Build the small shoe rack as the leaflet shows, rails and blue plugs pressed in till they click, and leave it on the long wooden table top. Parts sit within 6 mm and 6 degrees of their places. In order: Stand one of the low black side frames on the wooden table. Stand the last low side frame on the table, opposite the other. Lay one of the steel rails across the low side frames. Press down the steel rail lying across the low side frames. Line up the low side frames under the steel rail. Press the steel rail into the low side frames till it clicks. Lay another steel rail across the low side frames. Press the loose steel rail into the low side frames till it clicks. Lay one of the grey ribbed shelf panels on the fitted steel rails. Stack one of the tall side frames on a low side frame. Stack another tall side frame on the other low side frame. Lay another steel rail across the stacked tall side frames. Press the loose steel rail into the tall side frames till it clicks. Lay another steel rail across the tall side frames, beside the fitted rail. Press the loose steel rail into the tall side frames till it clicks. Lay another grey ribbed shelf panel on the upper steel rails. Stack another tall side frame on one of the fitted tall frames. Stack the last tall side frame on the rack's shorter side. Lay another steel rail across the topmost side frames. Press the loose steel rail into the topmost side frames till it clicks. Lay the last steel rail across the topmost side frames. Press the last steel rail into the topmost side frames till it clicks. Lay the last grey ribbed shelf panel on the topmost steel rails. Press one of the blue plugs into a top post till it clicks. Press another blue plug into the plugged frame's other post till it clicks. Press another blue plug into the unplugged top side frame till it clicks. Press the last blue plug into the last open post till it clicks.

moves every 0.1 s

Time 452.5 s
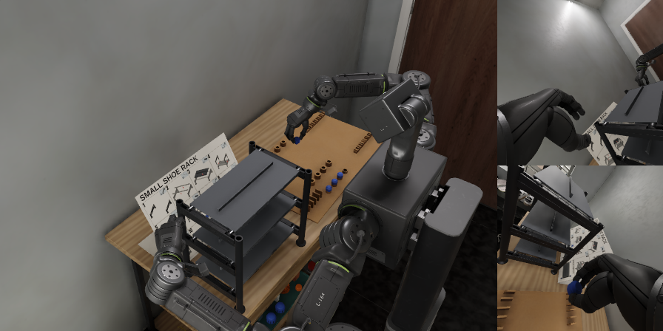C543 R542785593500600498408499462016t513525604i520555605m505553604r491536547l482535542e639742605 L462748453512573567521564426031t508482604i518439605m504438605r492466556l482467550e524753378

R454457470500499501500
R453458470
R453459469500499501500e445478499
R452460469500499501500e444476495
R451463468500498501500
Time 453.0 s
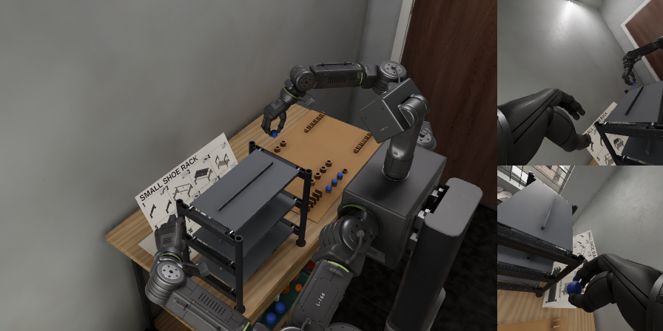C543 R522767581500600498408499460016t513525604i520555605m505553605r491536547l482535542e617734606 L462748453512573567521564426031t508482604i518439605m504438605r492466556l482467550e524753378

R452468469t502517494i498489497
R459478473
R469490480
R481501487t502515495
R489508493499500501500
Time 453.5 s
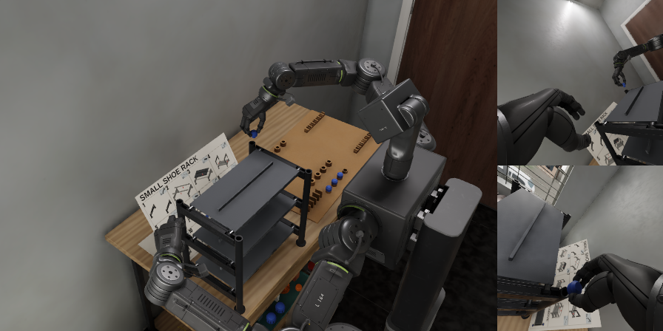C543 R506761571500600498409499459016t513526604i520555605m505553605r491536547l482535542e599728601 L462748453512573567521564426031t508482604i518439605m504438605r492466556l482467550e524753378

R496508497
Rt501514496i498490497m500495498
hold
Rt501513496
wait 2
Rm500496498
